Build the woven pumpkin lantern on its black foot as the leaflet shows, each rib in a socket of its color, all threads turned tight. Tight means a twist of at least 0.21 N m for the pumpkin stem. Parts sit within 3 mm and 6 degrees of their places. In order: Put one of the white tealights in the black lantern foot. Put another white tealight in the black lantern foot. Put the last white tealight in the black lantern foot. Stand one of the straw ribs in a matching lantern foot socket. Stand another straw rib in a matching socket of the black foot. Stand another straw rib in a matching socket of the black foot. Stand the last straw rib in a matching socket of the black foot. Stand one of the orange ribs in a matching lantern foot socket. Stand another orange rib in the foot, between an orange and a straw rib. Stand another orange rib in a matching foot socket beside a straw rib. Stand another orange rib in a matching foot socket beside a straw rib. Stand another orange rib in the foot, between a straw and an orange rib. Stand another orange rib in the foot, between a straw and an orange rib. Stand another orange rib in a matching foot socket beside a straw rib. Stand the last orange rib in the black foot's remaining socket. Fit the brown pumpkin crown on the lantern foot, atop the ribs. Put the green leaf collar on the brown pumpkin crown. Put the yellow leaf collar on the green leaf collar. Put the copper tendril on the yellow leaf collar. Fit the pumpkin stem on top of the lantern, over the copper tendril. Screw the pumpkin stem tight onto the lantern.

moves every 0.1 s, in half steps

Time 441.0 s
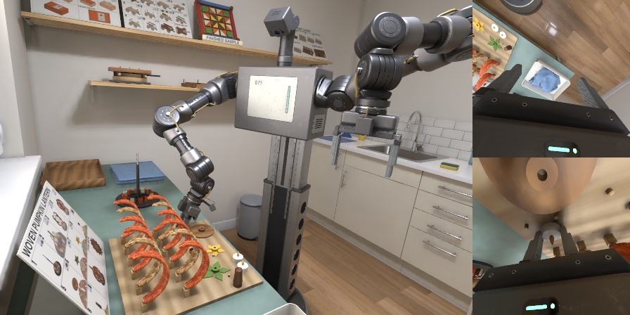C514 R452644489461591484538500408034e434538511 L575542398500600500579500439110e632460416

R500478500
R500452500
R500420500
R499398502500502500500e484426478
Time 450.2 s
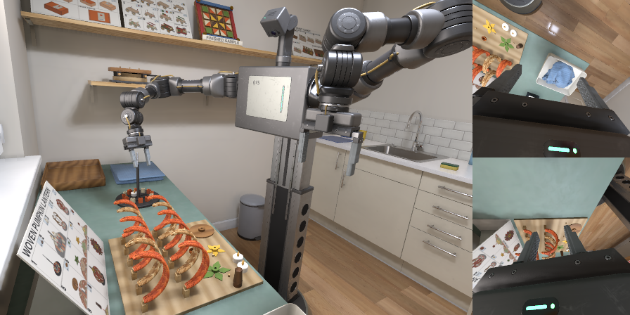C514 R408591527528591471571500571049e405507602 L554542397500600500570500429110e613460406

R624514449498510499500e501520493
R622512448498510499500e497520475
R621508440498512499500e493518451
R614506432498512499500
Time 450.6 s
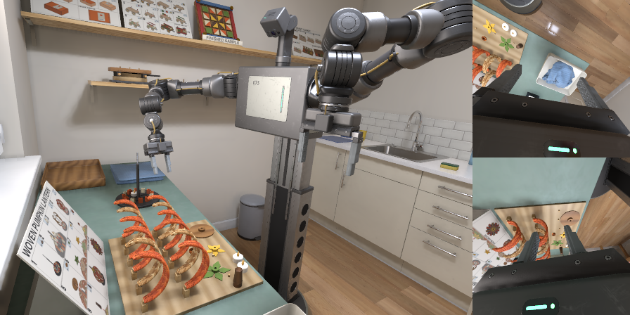C514 R432593516526591468576501565049e405511597 L554542397500600500570500429110e613460407

R609504420498512499500
R603502411498512499500
R600500408498512499500
R594500409500512497500
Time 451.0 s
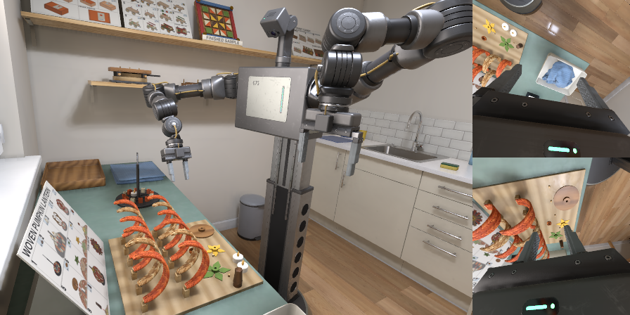C514 R454594498524591466582500558049e405516576 L554542396500600500570500429110e613461407

R591500414498512499500e522514375
R582500422498512499500
R564498438498510499500
R545500456500506500500
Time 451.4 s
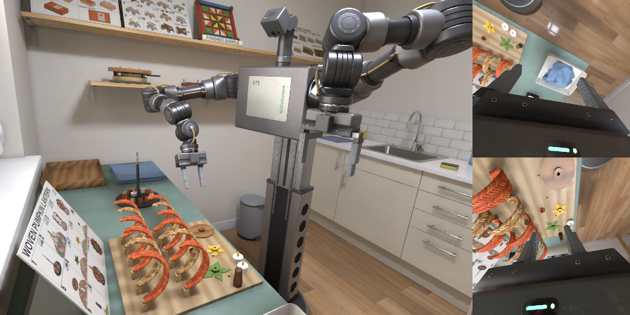C514 R469594483522591464586500551049e410519553 L554542396500600500570500429110e613460407

R523498477500504500500
hold
hold
hold
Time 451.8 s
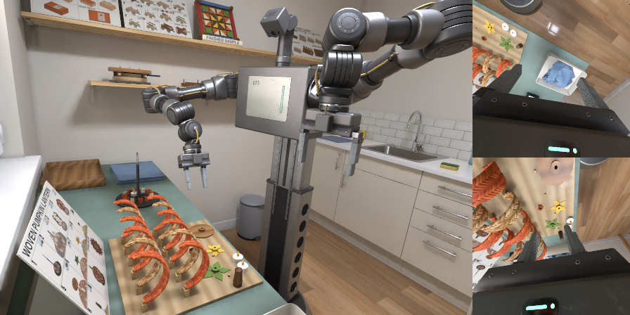C514 R471594482521591464587500550049e412520548 L554542397500600500570500429110e613460407

hold
hold
B500500504
B500500514
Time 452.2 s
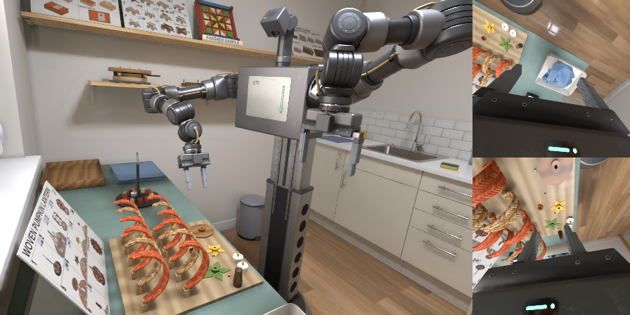C514 R471594481522591464586500550049e412520548 L555542396500600500570500429110e613460407

B500500529
R504500498 L506500499 B500500545
B500500558
B500500567
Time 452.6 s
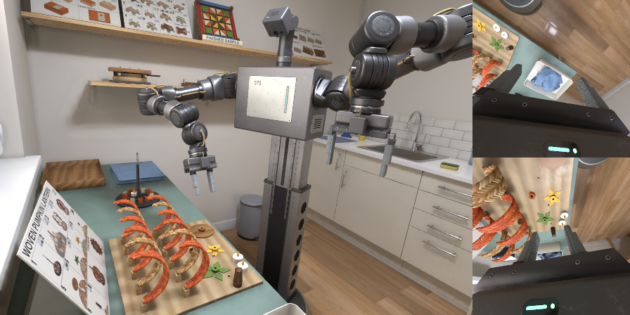C514 R481594470527591467578500562049e413520531 L576542398500600500579500439110e630461414

R503498500500498500500 B500500573
B500500575
L500498503 B500500573
B500500569
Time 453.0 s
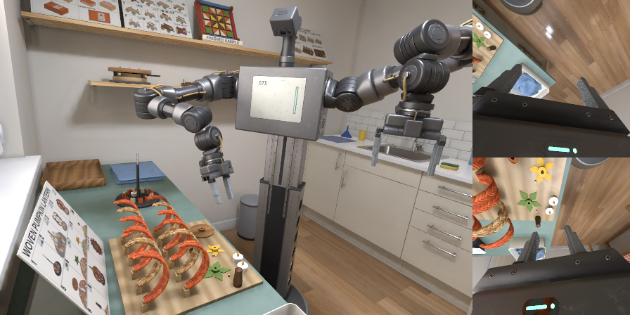C514 R497594458533590473565500576049e420520501 L604542404500600500589500455110e657461433

R500500500 B500500560
L497500500 B500500549
B500500534
B500500519
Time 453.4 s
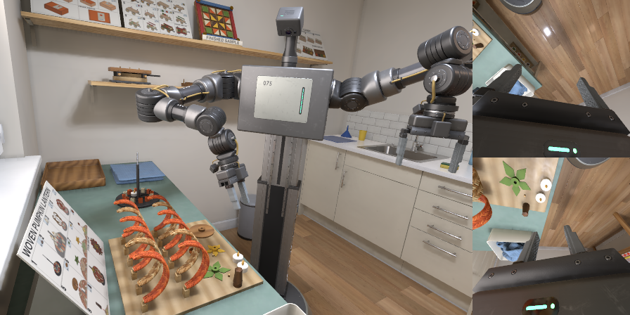C514 R513594450536591478552500585049e428520482 L626542413500600500595500469110e672461449

R493500502 L494498501
R493500502500502500500 L493498499
hold
L500500500
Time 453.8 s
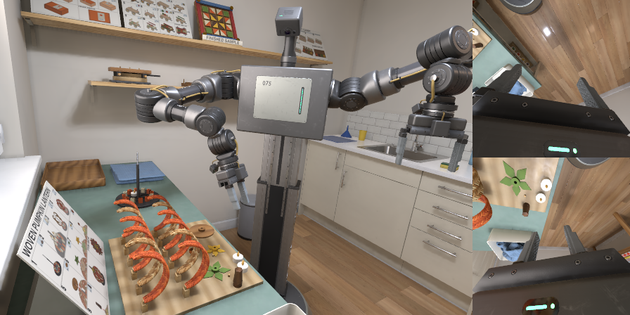C514 R512594450536591478553500585049e429520481 L625541413500600500595500470110e673460450

hold
hold
hold
hold
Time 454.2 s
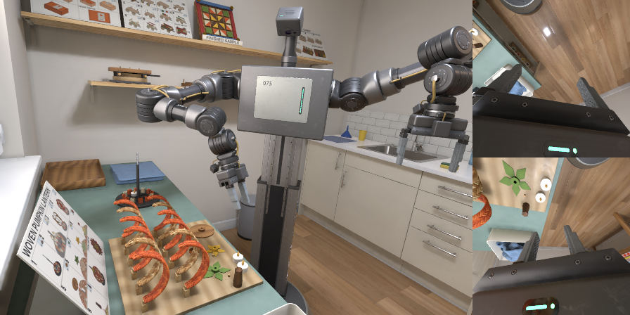C514 R512594450536591478553500585049e429520481 L626542413500600500595500470110e673461450

R499522502
R500546500
R500576503
R502592501
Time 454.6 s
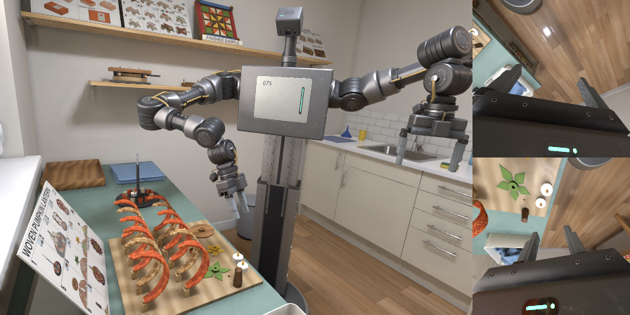C514 R512605450536591478553500585049e429526483 L625542413500600500595500470110e673461450

R500608503500502500500
R499610502e513570525
R498610503e516564525
R499606502e520562523
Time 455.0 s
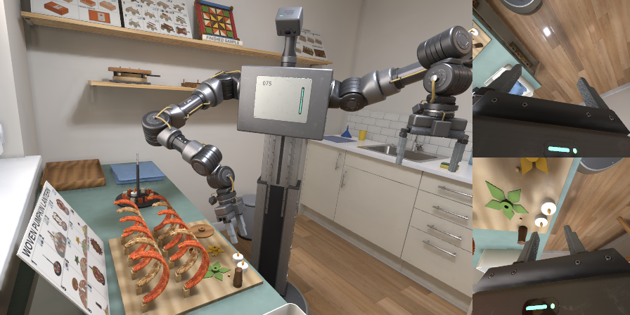C514 R512627450536591478553499585049e432541488 L625542413500600500595500470110e673461450

R500592503e521554522
R502576501e520544516
R500556500e516530512
R499542502e511522509
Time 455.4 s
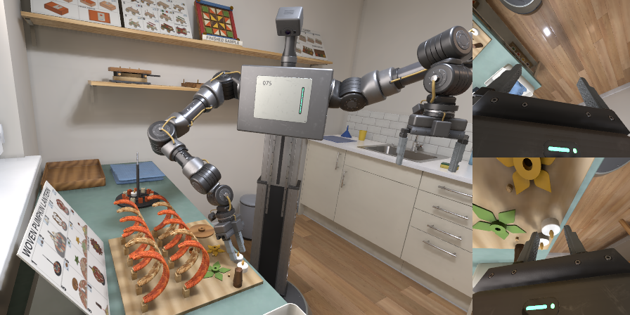C514 R512641450536591478553499585049e436550491 L625542413500600500595500470110e673460450

R500520500
R500508500
hold
R500500500500500500460
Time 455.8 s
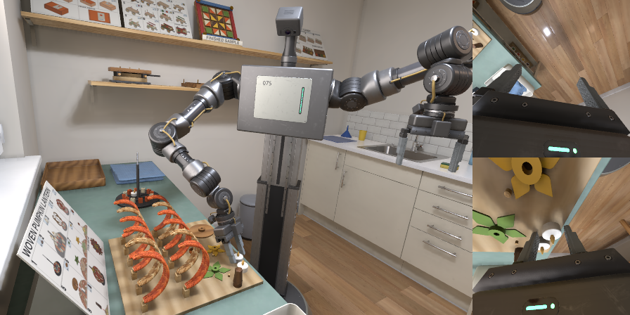C514 R512643450536591478553500584049e437551491 L625542413500600500595500470110e673460450

R500500500500500500460
R499500502500500500460
R499500502500500500490
R500500500500500500490
R500500500500500500490
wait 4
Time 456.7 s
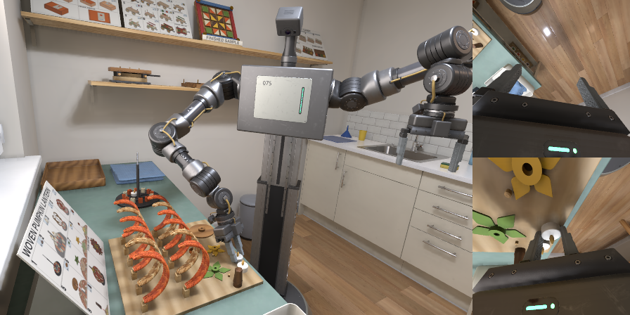C514 R512643450536591478553500585034e437551492 L625542413500600500595500470110e673460450

R500480500
R500456500
R500426500
R499408502
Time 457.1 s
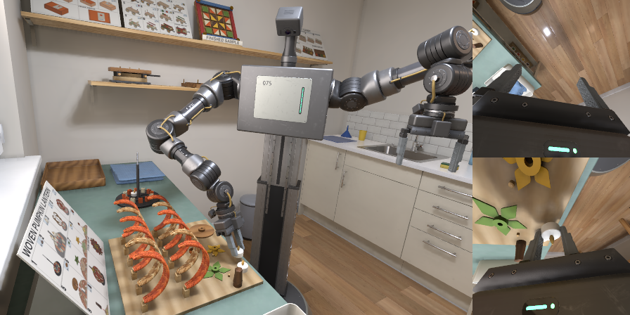C514 R512638450536591477554500584034e434547491 L625542413500600500595500470110e673460450

R495390503502504501500e473434476
R487380507502508501500e470422477
R461386520505520504500e459420491
R433404537509534505500e451426510
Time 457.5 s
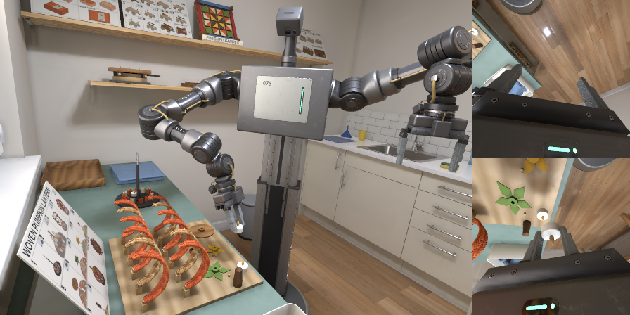C514 R509612452533591476559500581034e428533487 L626542413500600500595500470110e673460450

R405434553511548506500e443438531
R388458562512556507500
R383474566511560506500
R381478567508562506500
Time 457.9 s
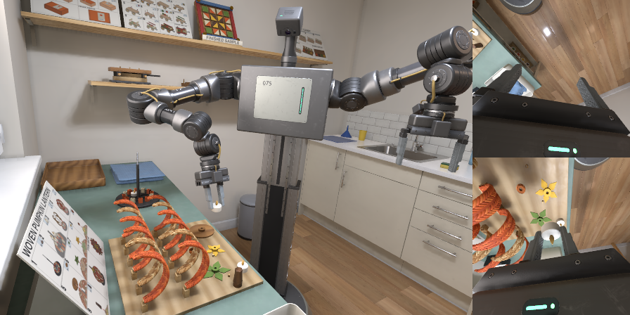C514 R487601463520594472585498553034e415522496 L625542414500600500595500470110e673461450

R381482567505564507500
R381482567502564507500e445462576
R381480567499564504500e447462590
R381478567496564505500e451466599
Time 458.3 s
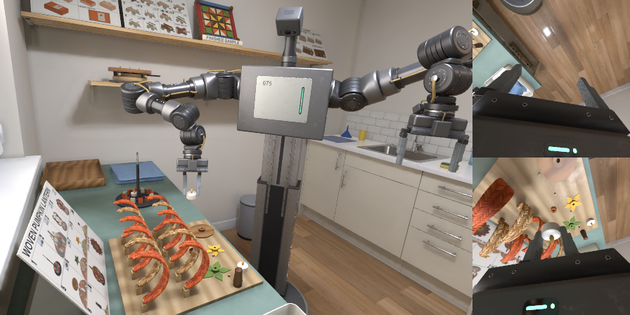C514 R466598475505595469598500517034e403515513 L625542413500600500595500470110e673461450

R380478569495564503500e453470615
R383480566492562504500e461472624
R388480565490558503500e471474635
R399480558488552503500e482476633
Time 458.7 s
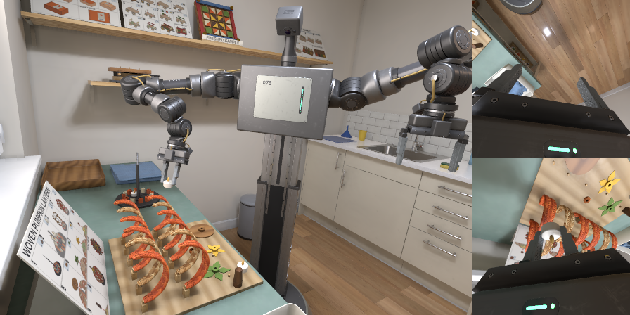C514 R442593488489593466596502473034e395509538 L625542413500600500595500470110e673460450

R424486545489540501500e492480608
R445490531492528501500e500484578
R470494515496516502500e499496540
R489498504e500502513
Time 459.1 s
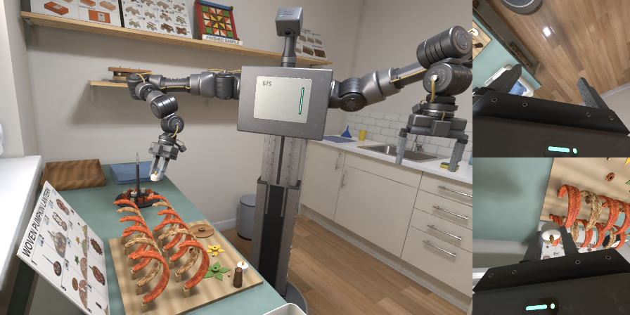C514 R427591496479591464586499449034e394506556 L625542414500600500595500470110e673461450

hold
hold
hold
B500500493
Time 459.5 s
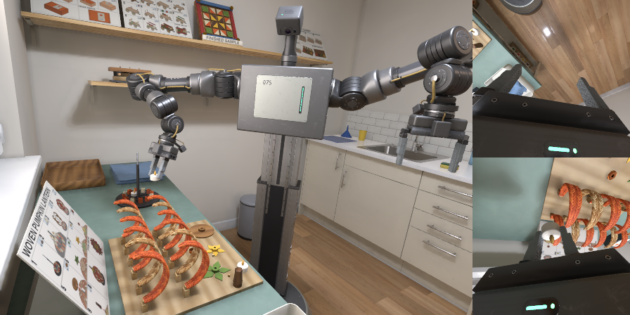C514 R427590496478591464585500448034e394506555 L625542413500600500595500470110e673460450

B500500480
R499500502 L498500499 B500500464
B500500451
R498502503 L494498501 B500500439
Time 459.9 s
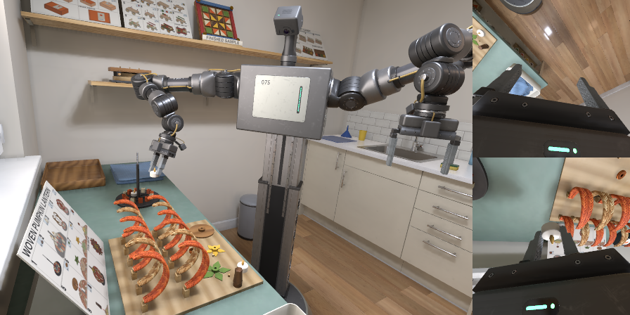C514 R423590508475591466580500440034e395506570 L613542408500600500592500461110e664460440

R498500503 L494498501 B500500432
R499500504 B500500426
B500500423
B500500422
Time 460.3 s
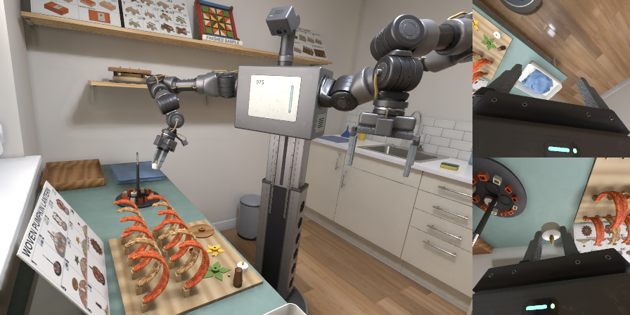C514 R417591537468591472566500425034e403506603 L582542399500600500582500443110e638460419

B500500426
B500500433
B500500441
R501498498 B500500454
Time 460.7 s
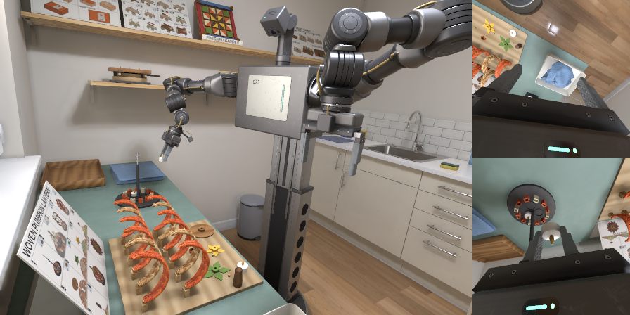C514 R417591564463591478550500414034e417506632 L552542397500600500569500428110e611460406

B500500467
L504500498 B500500482
R501500496 L506500499
hold
